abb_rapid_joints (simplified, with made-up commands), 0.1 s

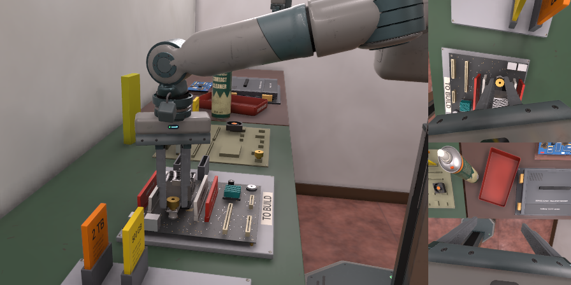R joints 102 59 -86 125 -76 98 -113, 475 -296 270, 0 0 -100, 0 -100 0, 128. L joints 87 78 -104 76 -86 74 -68, 517 693 55, 0 -1 -100, 91 41 -1, 27. Torso joints 790. Base. Camera 265 1342 411, 25 -91 -33, -96 -27 3
T_ROB_R: MoveAbsJ [102.4,59.0,-85.9,124.8,-76.3,98.3,-112.9], v10, fine, tool0;
T_ROB_R: g_MoveTo 128.0;
T_ROB_L: MoveAbsJ [87.4,77.8,-103.5,76.1,-85.8,74.3,-68.4], v10, fine, tool0;
T_ROB_L: g_MoveTo 27.5;
Set_torso [790.0];
Set_base [0.0,0.0,0.0];

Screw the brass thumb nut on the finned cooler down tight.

T_ROB_L: MoveAbsJ [87.3,77.8,-103.5,76.1,-85.8,74.3,-67.8], v10, fine, tool0;
